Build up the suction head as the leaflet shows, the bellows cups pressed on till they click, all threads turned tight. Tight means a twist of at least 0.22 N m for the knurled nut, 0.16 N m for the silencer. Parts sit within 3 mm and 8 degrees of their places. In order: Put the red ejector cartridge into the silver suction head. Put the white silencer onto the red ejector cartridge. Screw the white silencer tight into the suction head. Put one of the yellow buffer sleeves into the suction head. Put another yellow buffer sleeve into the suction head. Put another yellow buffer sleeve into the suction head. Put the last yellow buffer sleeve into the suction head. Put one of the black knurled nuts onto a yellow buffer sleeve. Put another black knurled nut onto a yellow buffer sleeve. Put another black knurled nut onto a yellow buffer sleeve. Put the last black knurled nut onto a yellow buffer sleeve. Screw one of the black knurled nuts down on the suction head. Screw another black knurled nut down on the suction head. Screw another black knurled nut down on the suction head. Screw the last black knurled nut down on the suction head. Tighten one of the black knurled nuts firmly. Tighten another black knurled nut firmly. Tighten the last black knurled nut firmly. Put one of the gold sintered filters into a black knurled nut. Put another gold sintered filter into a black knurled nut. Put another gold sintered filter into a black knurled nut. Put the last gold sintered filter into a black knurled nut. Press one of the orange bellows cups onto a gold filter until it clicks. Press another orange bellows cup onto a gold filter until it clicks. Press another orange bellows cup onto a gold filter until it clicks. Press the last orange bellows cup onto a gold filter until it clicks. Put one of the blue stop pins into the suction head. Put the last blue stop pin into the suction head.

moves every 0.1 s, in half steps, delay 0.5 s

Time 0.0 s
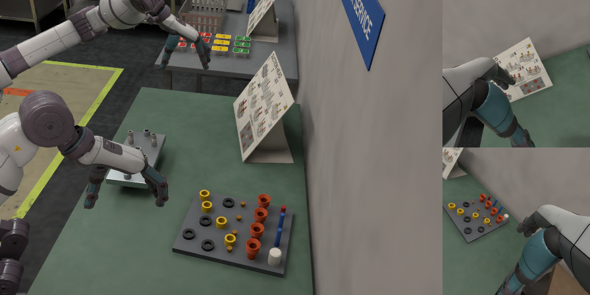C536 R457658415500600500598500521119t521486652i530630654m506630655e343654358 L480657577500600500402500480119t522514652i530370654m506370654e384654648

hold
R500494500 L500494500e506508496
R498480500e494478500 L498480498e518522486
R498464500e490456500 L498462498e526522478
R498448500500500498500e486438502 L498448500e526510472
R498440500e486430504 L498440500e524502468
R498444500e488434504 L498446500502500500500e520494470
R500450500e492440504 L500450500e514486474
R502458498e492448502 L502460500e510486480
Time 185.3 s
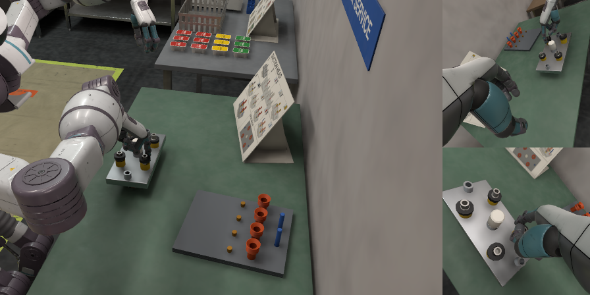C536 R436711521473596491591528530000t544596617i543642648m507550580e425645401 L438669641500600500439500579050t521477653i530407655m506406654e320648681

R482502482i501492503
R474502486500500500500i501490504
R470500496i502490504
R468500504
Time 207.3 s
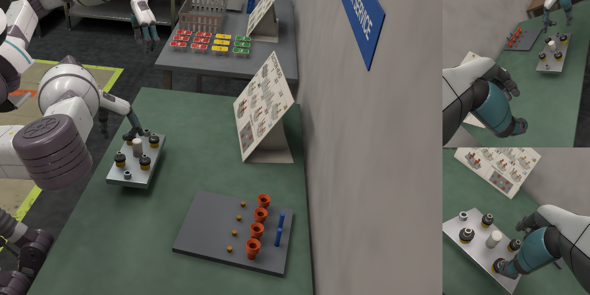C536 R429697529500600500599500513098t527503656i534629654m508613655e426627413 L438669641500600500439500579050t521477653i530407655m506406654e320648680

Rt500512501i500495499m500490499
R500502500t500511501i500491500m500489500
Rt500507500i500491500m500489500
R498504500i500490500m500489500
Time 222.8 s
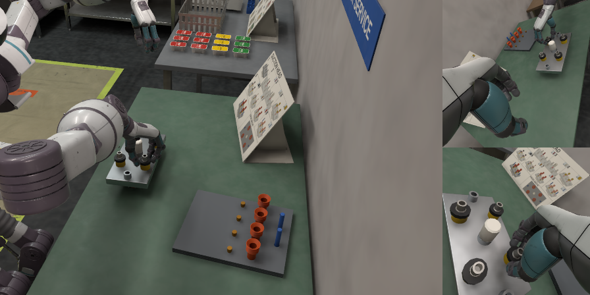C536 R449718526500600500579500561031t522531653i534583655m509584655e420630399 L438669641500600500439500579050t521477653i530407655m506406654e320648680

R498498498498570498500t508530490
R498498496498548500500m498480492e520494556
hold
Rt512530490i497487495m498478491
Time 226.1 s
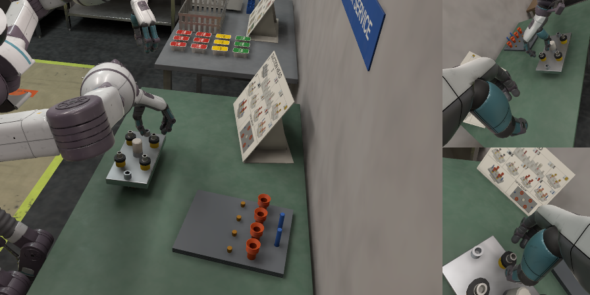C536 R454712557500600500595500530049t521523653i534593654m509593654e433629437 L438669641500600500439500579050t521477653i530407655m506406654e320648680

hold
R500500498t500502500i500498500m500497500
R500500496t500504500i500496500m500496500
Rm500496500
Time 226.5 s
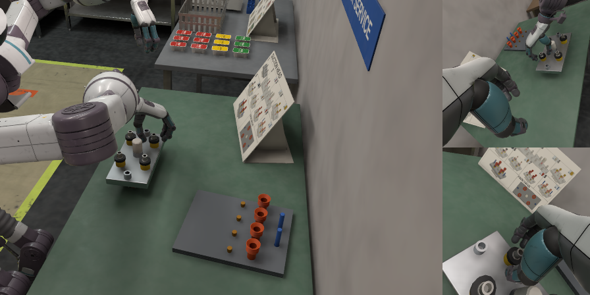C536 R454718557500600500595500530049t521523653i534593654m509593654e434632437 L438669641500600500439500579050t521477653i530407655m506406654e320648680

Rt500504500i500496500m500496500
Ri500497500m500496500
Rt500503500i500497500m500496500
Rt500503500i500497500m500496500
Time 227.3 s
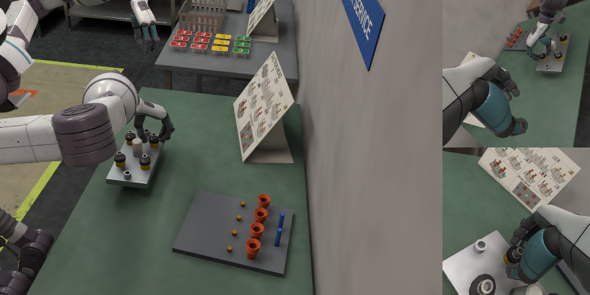C536 R453718557500600500595500530038t522528653i534587654m509587654e434632436 L438669641500600500439500579050t521477653i530407655m506406654e320648680

R498500500500540500500t500499501i500497501e504490544
R498500502500552500500t500505499i499499500m500496499
R500500502500552500500t501516495i499493497m500490497
R500500498498534500500t502524493i498490496m500487496
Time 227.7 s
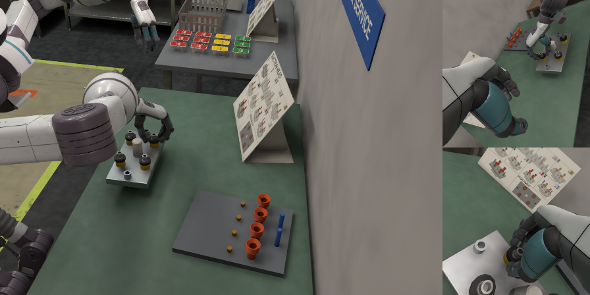C536 R454718557500600500595500530032t522531653i534584654m509584655e434632436 L438669641500600500439500579050t521477653i530407655m506406654e320648680

Rt504525492i498488496m499486495
Rt505528491i498487496m499486495
Rt506529490i498486496m499485494
hold
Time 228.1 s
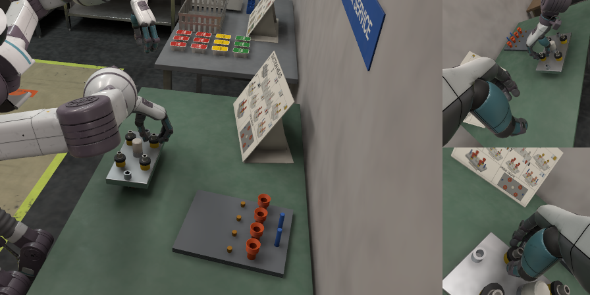C536 R453718557500600501600500503030t521533653i534583655m509584654e435631443 L438669641500600500439500579050t521477653i530407655m506406654e320648680

R502498498500514500500
R502498498500536500500e502498536
R500498498500540500500
R500498498500526500500
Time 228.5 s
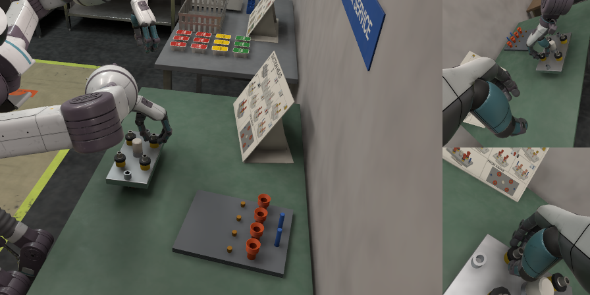C536 R453718557500600500600500493027t520535652i534582654m509583654e436632448 L438669641500600500439500579050t521477653i530407655m506406654e320648680

hold
Rt509528490
hold
R500498496498504500500
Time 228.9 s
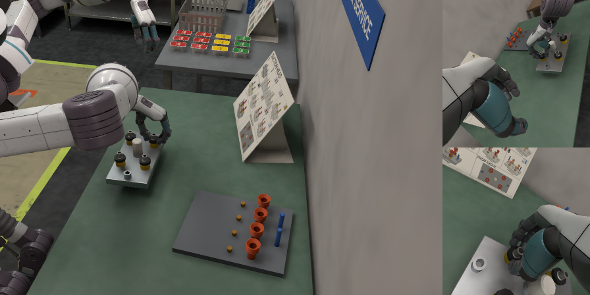C536 R453718557500600500598500479027t519535652i535582654m509583654e436632451 L438669641500600500439500579050t521477653i530407655m506406654e320648680

R500498498500524500500t510528491e508532516
R500498498500542500500e516570526
R500498498500536500500
hold
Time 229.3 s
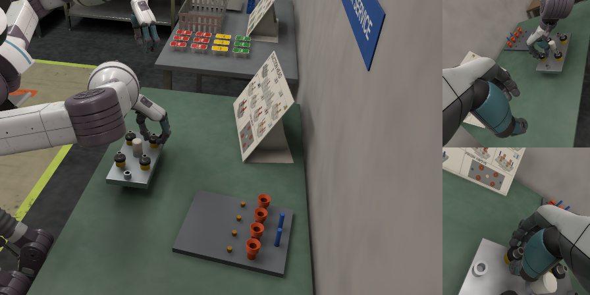C536 R453718557500600501596500472026t518535652i535581654m509583654e436632454 L438669641500600500439500579050t521477653i530407655m506406654e320648680

R500498498498506500500t512529490i496487496m499485494
hold
hold
R500498498500516500500t514529490
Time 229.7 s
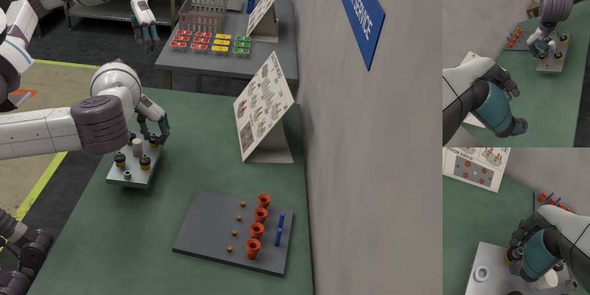C536 R453718557500600501590500456026t517535652i535581654m509583654e438639456 L438669641500600500439500579050t521477653i530407655m506406654e320648680

R500498498500528500500
R500498498500524500500
hold
hold
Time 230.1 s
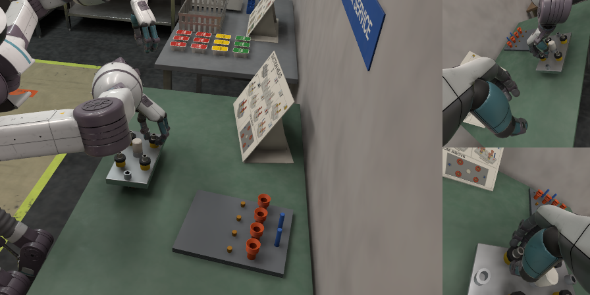C536 R453718557500600500588500453027t517535652i534581654m509583654e438641458 L438669641500600500439500579050t521477653i530407655m506406654e320647680

Rt516530490
hold
Rt508515496i498493498m499492497
Rt499500500i500499500m500499500
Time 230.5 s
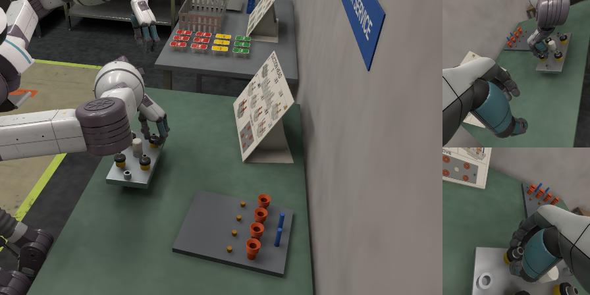C536 R453718557500600500582500443027t517535652i534581654m509583654e439643460 L438669641500600500439500579050t521477653i530407655m506406654e320647680

Ri500501500m500501500
Rt501500500
R500498500t501500500i500501500m500501500
Ri500501500m500501500
R500490500t501496500i500505500m500505500
R500476500t504490500i499510500m500509500
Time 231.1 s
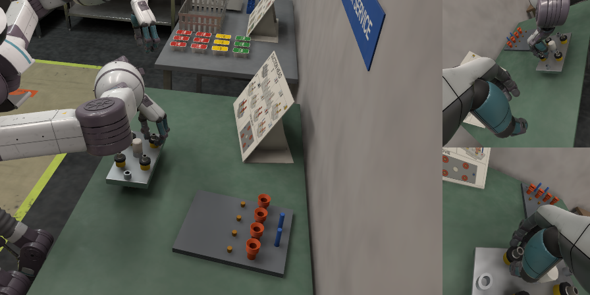C536 R454718557500600500582500443029t516533652i534582654m509583654e438643461 L438669641500600500439500579050t521477653i530407655m506406654e320647680

R496454500t505490500
R492430502t504494500i499505500m500504500
R488432502500492500500t502499500i500501500
R488456502500476500500
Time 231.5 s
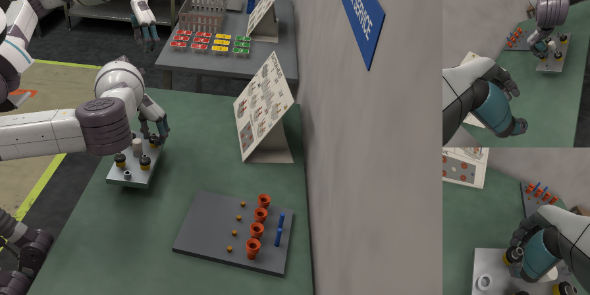C536 R453717557500600500581500442032t516532653i534584654m509585654e438643461 L438669641500600500439500579050t521477653i530407655m506406654e320647680

R488486500500464500500e494476470
R490494502500460500500e488454470
R490496502500460500500e486450468
R486494502500460502500e488462466
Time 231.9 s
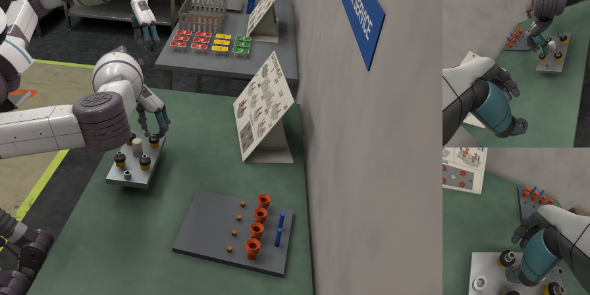C536 R453707557500600500582500442050t521522653i533593654m509593654e438639460 L438669641500600500439500579050t521477653i530407655m506406654e320647680

R484500502500458502500
R486500500500458500500
R486502500502458500500e502522456
R484500502502460502500e504530454
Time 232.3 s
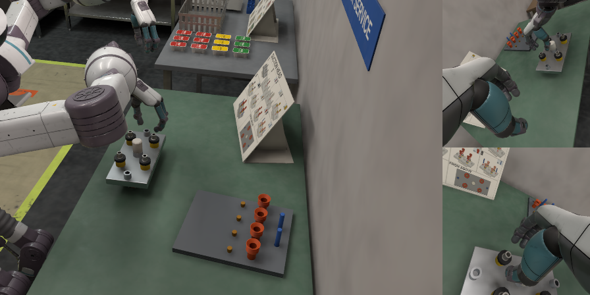C536 R450703557501600500593499463049t521523653i534593654m509593654e436632455 L438669641500600500439500579050t521477653i530407655m506406654e320648680

R484500502502460502500e502528456
R484500502500460500500e498512458
R484502502500460500500e496508460
R484502502500460502500
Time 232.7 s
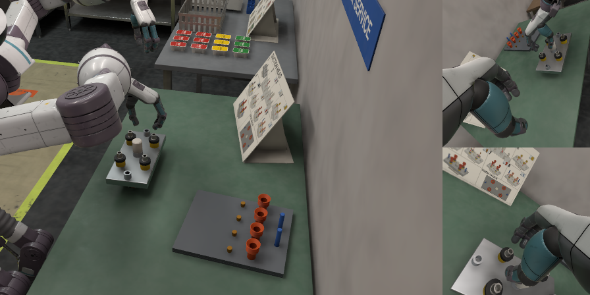C536 R447703558501600499600499492049t521523653i534593654m509593654e435628449 L438669641500600500439500579050t521477653i530407655m506406654e320648680

R484502502502458502500
R486500502502458500500
R484500502502460500500e494510464
R484500502500460502500
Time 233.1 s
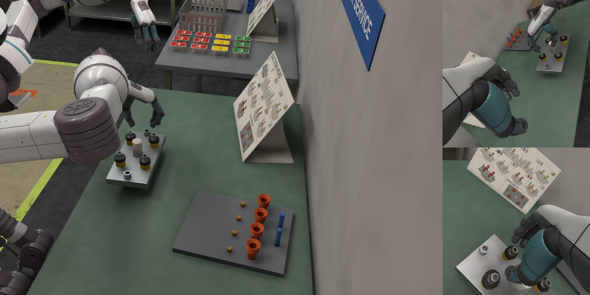C536 R444703558501600499598500520049t521523653i534593654m509593654e435632440 L438669641500600500439500579050t521477653i530407655m506406654e320648680

R484500502500460502500
R484500502502460502500
R486502502502460502500
R488502500500458502500e496518472
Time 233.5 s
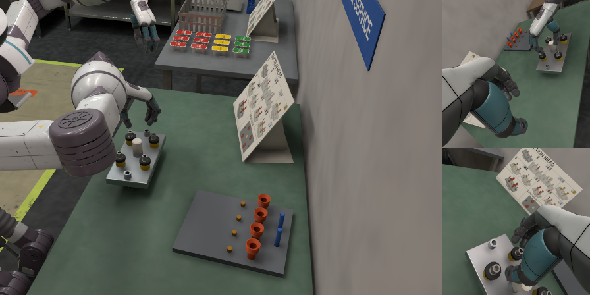C536 R441703559501600500588500547049t521523653i534593654m509593654e434635433 L438669641500600500439500579050t521477653i530407655m506406654e320648680

R490504500500460502500e496516476
R490504502500460502500e496512478
R492506502500464502500e498516484 Le500498500
R492506502500470502500e500516488
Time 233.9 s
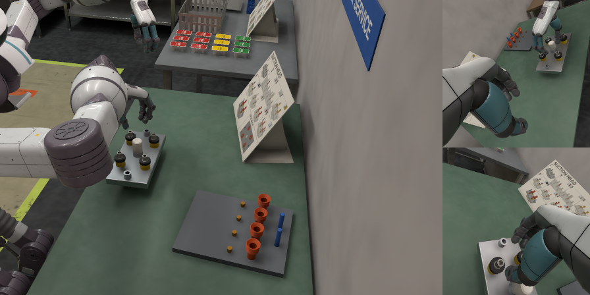C536 R437703559501600500571500570049t521523653i534593654m509593654e433637426 L438669641500600500439500579050t521477653i530407655m506406654e320648680

R492514502502480500500e502518494
R488536500e504524498
R490544500
R496548500
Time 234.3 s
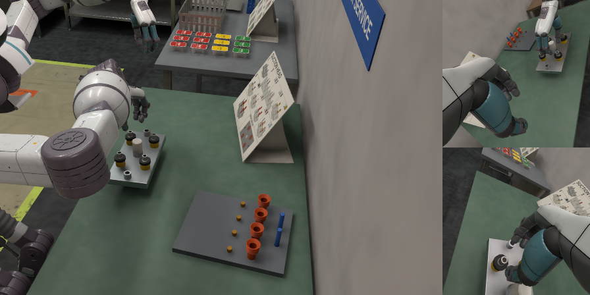C536 R435704559500600500549500587049t521523653i534593654m509593654e433640422 L438669641500600500439500579050t521477653i530407655m506406654e320648680

R500544500
R500542500
R500530500
hold
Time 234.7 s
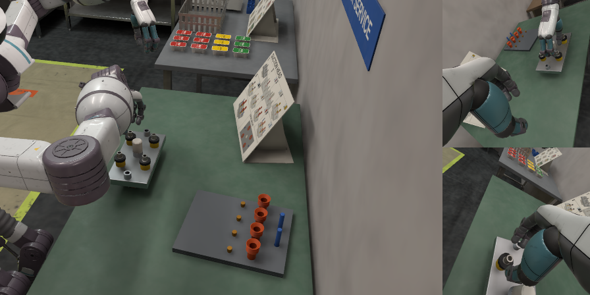C536 R433708560500600500538500593049t521523653i534593654m509593654e433644420 L438669641500600500439500579050t521477653i530407655m506406654e320647680

hold
hold
hold
R498498498t500501500i500499500m500499500
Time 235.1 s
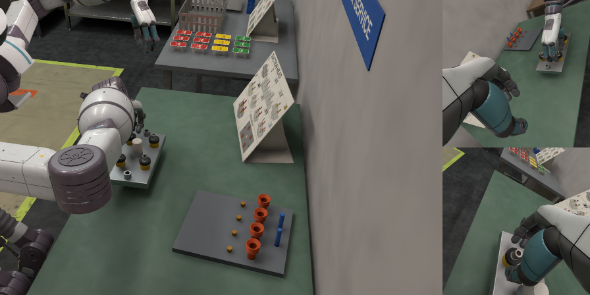C536 R433717560500600500538500592049t521523653i534593654m509593654e434650421 L438669641500600500439500579050t521477653i530407655m506406654e320648680

R498496496t500505500i500496500m500496500
hold
Ri500496500m500496500
Rt500503500i500496500m500496500
Rt500503500i500496500m500496500
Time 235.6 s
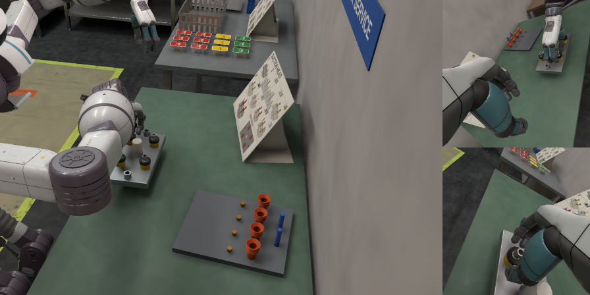C536 R433718560500600500538500592049t521523653i534593654m509593654e434651421 L438669641500600500439500579050t521477653i530407655m506406654e320648680

Ri500496500m500496500
Rt500503500i500496500m500496500
Rt500503500i500496500m500496500
R500500500500506500500i500496500m500501500
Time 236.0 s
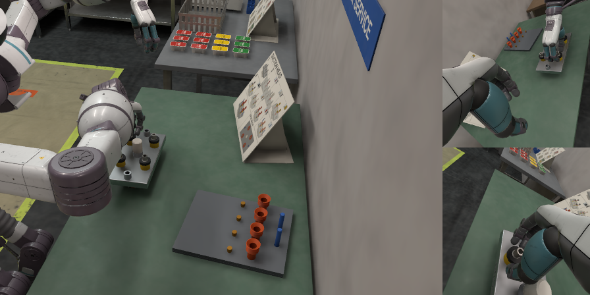C536 R433717559500600500538500592040t521528653i534588654m509588654e434651420 L438669641500600500439500579050t521477653i530407655m506406654e320648680

R500500500500530500500t500499500i500496500m500501500e502488512
R498500500500556500500t501510498i499496499m499495498 Le500498500
R498500500500572500500t502520495i498491498m499489497
R498504500500576500500t503530490i498486495m499484494e516498556
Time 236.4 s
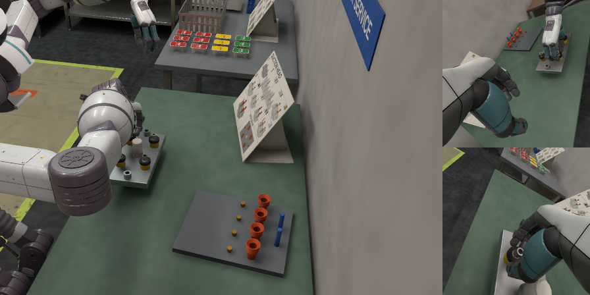C536 R433717559500600500538500592033t522531653i534583654m509584654e434651420 L438669641500600500439500579050t521477653i530407655m506406654e320648680

R500500500498578498500i498485495m499483494
R500500498498578498500t502528491i498484495m499483494e516486580
R500500500498578498500
R500500498498576498500e512494588
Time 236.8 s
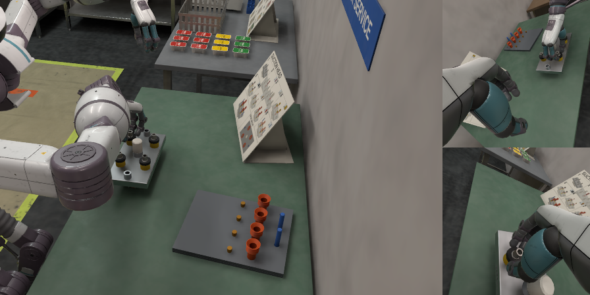C536 R432717559499600501565500576028t522535652i534581654m509584654e435650425 L438669641500600500439500579050t521477653i530407655m506406654e320647680

R498500498498576498500i498485495
R498500498498576498500e506504592
R498500498498578500500e504504586
R498500498498572500500e496472584
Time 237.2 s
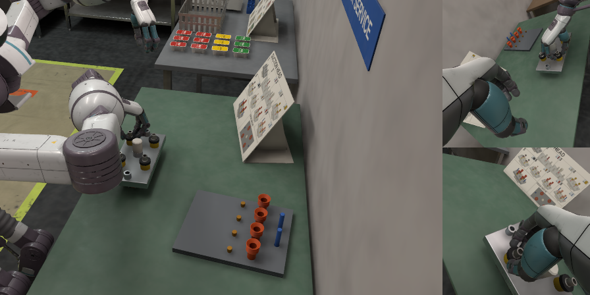C536 R432717560499600501593500538026t523535652i534581654m508583654e437649435 L438669641500600500439500579050t521477653i530407655m506406654e320648680

R498500496496548498500
Re496472528
R498500494498506500500t510527491i496487496m500482493
hold
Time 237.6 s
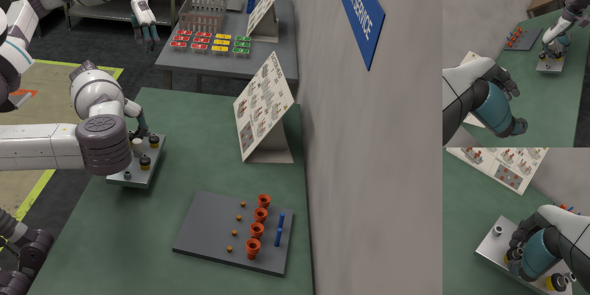C536 R433717560500600501599500486025t520536652i535580654m508583654e439650452 L438669641500600500439500579050t521477653i530407655m506406654e320648680

hold
R498500494500524500500t511528491
R498500494500544500500e498502536
R498500494498538500500
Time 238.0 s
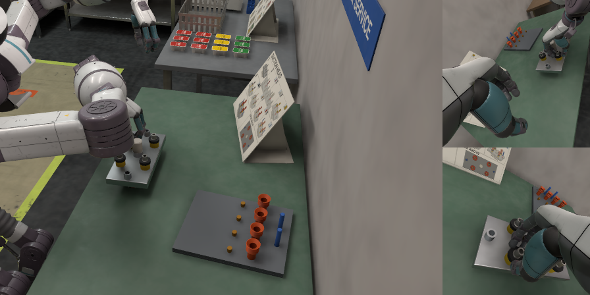C536 R433717560501600500592500460024t516536652i536579654m508583654e439645463 L438669641500600500439500579050t521477653i530407655m506406654e320648680

Rt513528491i496487495e498492514
hold
Rt516528491
hold
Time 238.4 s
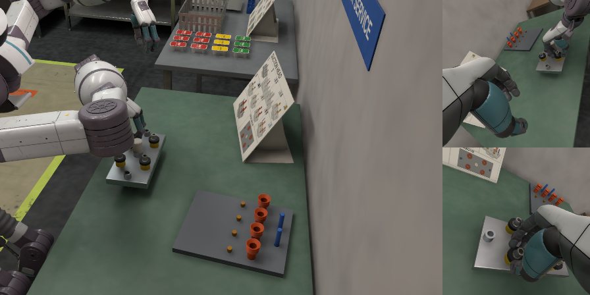C536 R433717560500600501585500448024t515536652i536579654m509583654e439646466 L438669641500600500439500579050t521477653i530407655m506406654e320648680

Rt509515497i497493498m499490497
R496498492500506502500t499500500i500499500m500499500
Rt500499500i500501500m500501500
hold
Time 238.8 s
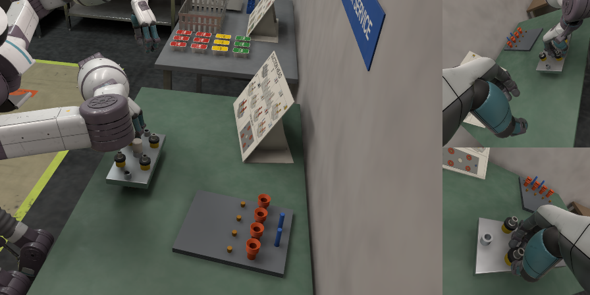C536 R433717561501600500582500443024t514536652i536578654m509584655e438645468 L438669641500600500439500579050t521477653i530407655m506406654e320648680

Rt501500500i499501500m500501500
Rt500500499m500502500
R498492500t500495500i499503499m500506500
R498478500t503490501i499508500m500510500e496470500 Le502500500
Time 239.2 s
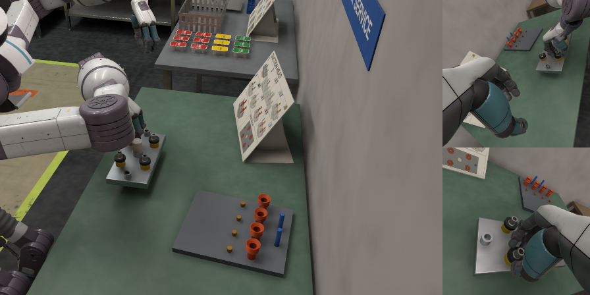C536 R433717560500600500581500442027t514535652i537580654m509585655e438645467 L438669641500600500439500579050t521477653i530407655m506406654e320648680

R500456498500500500500t505489501i498512499m500513499e488432498
R504432496t505493501i498508500e480408498
R518430488500494500500t504497501e480412476
R540448474500482500500i499500501m500498501
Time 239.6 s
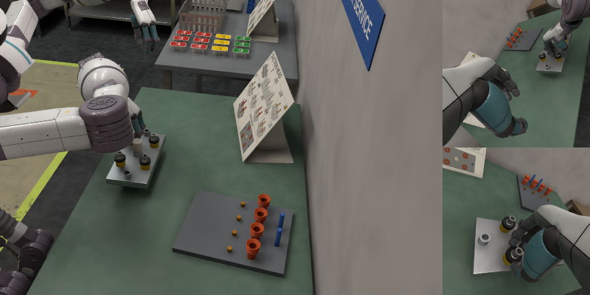C536 R433717560500600500581500441030t515534652i536583655m509585655e438645467 L438669641500600500439500579050t521477653i530407655m506406654e320648680

R564472458500470502500m500495501
R582486446500464502500
R590492440500462500500m500497500e492494392
R590494440500460500500
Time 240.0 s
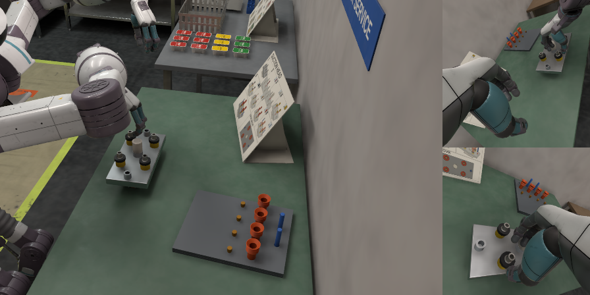C536 R433707559500600500581500441052t519523653i534593654m509598654e436634467 L438669641500600500439500579050t521477653i530407655m506406654e320648680

R590492442502460500500
R590496442502460500500e484518394
R592500442502460498500e480516398
R592504442502460498500e480526406
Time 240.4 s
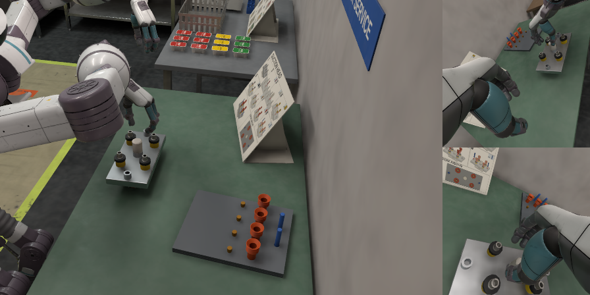C536 R446701551500600499591500459050t521523654i534593655m509594655e435627453 L438669641500600500439500579050t521477653i530407655m506406654e320648680

R590508442502460500500e480534412
R588514442502460500500e480538420
R588518442502460500500e480540426
R588524444502460498500e482538438
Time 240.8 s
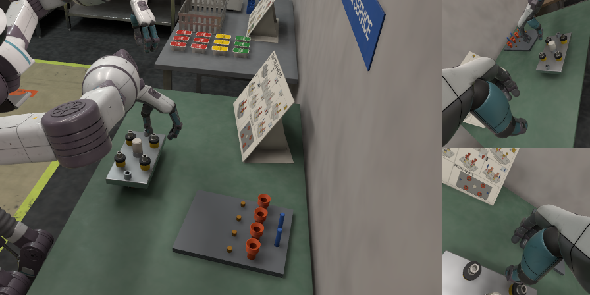C536 R464700539499600499599500486050t521523654i534593655m509593655e432628431 L438669641500600500439500579050t521477653i530407655m506406654e320648680

R586528444502462498500
R584532444502462500500
R584534446502460500500
R586538446502460500500e496548476
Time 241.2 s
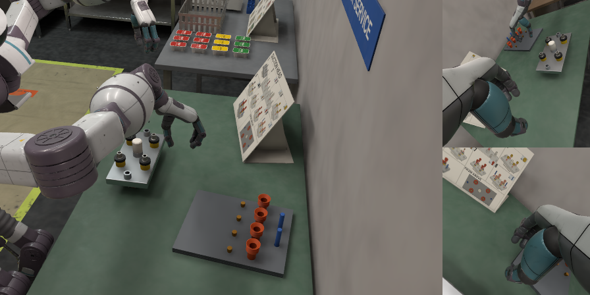C536 R482702528499600499599501514050t521523654i534593655m509593655e428633414 L438669641500600500439500579050t521477653i530407655m506406654e320648680

R586542446502460500500e498546484
R586542446502460500500
R584542446502460500500
R582544448502462500500
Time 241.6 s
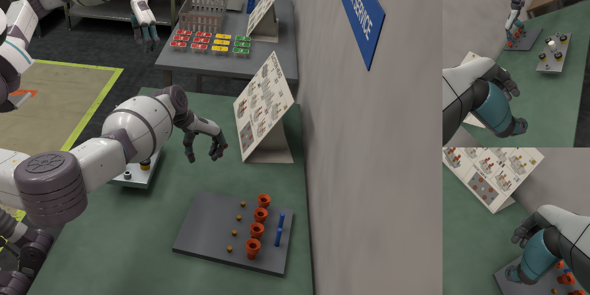C536 R499707517499600499592501540050t521523654i534593655m509593655e425641404 L438669641500600500439500579050t521477653i530407655m506406654e320648680

R570542456500468498500
R550540468500476498500
R530536480500484498500
R514532490e504520508
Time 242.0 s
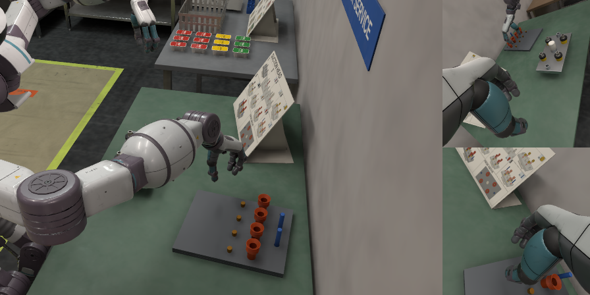C536 R516715507499600499577501564050t521523654i534593655m509593655e425651400 L438668641500600500439500579050t521477653i530407655m506406654e320647680

R506526496e502508504
R502514498
R500504500
hold
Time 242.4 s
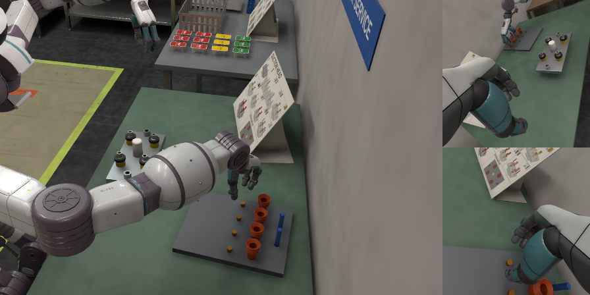C536 R529723498499600500562500578050t521523654i534593655m509593655e428663404 L438669641500600500439500579050t521477653i530407655m506406654e320647680

hold
R500500500t501502500i500498500m500498500
R500502500t501506500i500494500m500494500
Rt500509500i500491500m500491500
